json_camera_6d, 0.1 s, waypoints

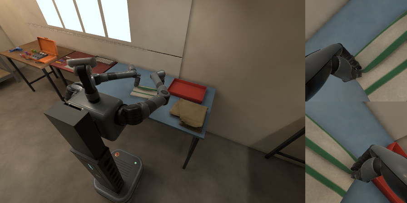R 67 -125 1424, -8 89 44, 22 -42 88, 0, tips 16 37 125, 24 51 125, 6 53 125, -13 47 121. L -170 -176 1475, -13 88 45, -37 38 -85, 0, tips 16 -35 124, 24 -51 125, 6 -51 124, -13 -47 121. Base. Camera 965, 1 -71 -70
{"right": {"position": [0.067, -0.125, 1.424], "rotation": [-0.973, -0.167, 0.161, 0.218, -0.420, 0.881], "gripper": 0.000, "thumb": [0.016, 0.037, 0.125], "index": [0.024, 0.051, 0.125], "middle": [0.006, 0.053, 0.125], "ring": [-0.013, 0.047, 0.121]}, "left": {"position": [-0.170, -0.176, 1.475], "rotation": [0.921, 0.279, -0.273, -0.367, 0.382, -0.848], "gripper": 0.000, "thumb": [0.016, -0.035, 0.124], "index": [0.024, -0.051, 0.125], "middle": [0.006, -0.051, 0.124], "ring": [-0.013, -0.047, 0.121]}, "base": [0.000, 0.000, 0.000]}

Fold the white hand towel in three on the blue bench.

{"right": {"position": [0.071, -0.125, 1.436], "rotation": [-0.973, -0.163, 0.165, 0.220, -0.417, 0.882], "gripper": 0.000, "thumb": [0.021, 0.071, 0.109], "index": [0.022, 0.032, 0.116], "middle": [0.006, 0.043, 0.120], "ring": [-0.013, 0.047, 0.121]}, "left": {"position": [-0.165, -0.173, 1.490], "rotation": [0.920, 0.281, -0.274, -0.370, 0.393, -0.842], "gripper": 0.000, "thumb": [0.021, -0.069, 0.109], "index": [0.022, -0.031, 0.116], "middle": [0.006, -0.044, 0.120], "ring": [-0.013, -0.047, 0.121]}, "base": [0.000, 0.000, 0.001]}
